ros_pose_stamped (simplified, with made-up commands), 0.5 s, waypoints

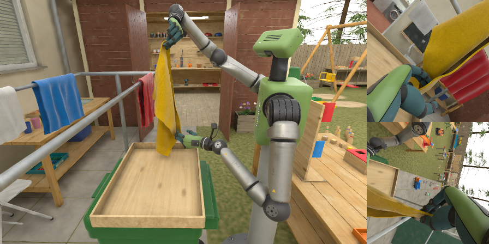R 546 105 1487, 47 58 -66, -84 53 -13, 0, tips 16 35 126, 25 49 125, 4 52 126, -10 43 56, -22 42 50. L 482 69 1052, 62 -78 1, -78 -62 -1, 43, tips 15 -18 124, 24 -76 125, 6 -76 125, -10 -40 66, -21 -39 60. Camera 217 979 1473, 26 -90 -36, -96 -27 -1
right_pose: {position: {x: 0.5462, y: 0.1054, z: 1.4866}, orientation: {x: -0.462, y: 0.786, z: 0.145, w: 0.383}}
right_gripper: {position: 0.0002}
right_thumb: {thumb_x: 0.0158, thumb_y: 0.0353, thumb_z: 0.1257}
right_index: {index_x: 0.0248, index_y: 0.0493, index_z: 0.1254}
right_middle: {middle_x: 0.0041, middle_y: 0.0518, middle_z: 0.1256}
right_ring: {ring_x: -0.0103, ring_y: 0.0432, ring_z: 0.0560}
right_little: {little_x: -0.0219, little_y: 0.0417, little_z: 0.0504}
left_pose: {position: {x: 0.4825, y: 0.0690, z: 1.0516}, orientation: {x: 0.634, y: -0.308, z: 0.640, w: 0.305}}
left_gripper: {position: 0.0431}
left_thumb: {thumb_x: 0.0146, thumb_y: -0.0180, thumb_z: 0.1242}
left_index: {index_x: 0.0238, index_y: -0.0762, index_z: 0.1253}
left_middle: {middle_x: 0.0063, middle_y: -0.0760, middle_z: 0.1254}
left_ring: {ring_x: -0.0098, ring_y: -0.0402, ring_z: 0.0662}
left_little: {little_x: -0.0210, little_y: -0.0393, little_z: 0.0596}

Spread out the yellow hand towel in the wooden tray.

right_pose: {position: {x: 0.5465, y: 0.1053, z: 1.4872}, orientation: {x: -0.462, y: 0.786, z: 0.144, w: 0.384}}
right_gripper: {position: 0.0000}
right_thumb: {thumb_x: 0.0171, thumb_y: 0.0610, thumb_z: 0.1165}
right_index: {index_x: 0.0210, index_y: 0.0387, index_z: 0.1216}
right_middle: {middle_x: 0.0054, middle_y: 0.0414, middle_z: 0.1203}
right_ring: {ring_x: -0.0104, ring_y: 0.0434, ring_z: 0.0559}
right_little: {little_x: -0.0215, little_y: 0.0417, little_z: 0.0504}
left_pose: {position: {x: 0.4890, y: 0.0721, z: 1.0522}, orientation: {x: 0.648, y: -0.277, z: 0.654, w: 0.274}}
left_gripper: {position: 0.0278}
left_thumb: {thumb_x: 0.0150, thumb_y: -0.0257, thumb_z: 0.1242}
left_index: {index_x: 0.0238, index_y: -0.0679, index_z: 0.1253}
left_middle: {middle_x: 0.0063, middle_y: -0.0670, middle_z: 0.1254}
left_ring: {ring_x: -0.0098, ring_y: -0.0402, ring_z: 0.0667}
left_little: {little_x: -0.0210, little_y: -0.0383, little_z: 0.0596}
